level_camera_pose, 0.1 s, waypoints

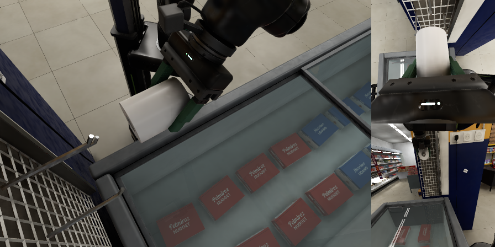R -23 341 220, -52 79 -33, -54 0 84, 72. Camera 919, 4 87 49, 100 -4 0
R494585305448579467446500584072

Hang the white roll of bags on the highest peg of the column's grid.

R492584304447578467446499584069
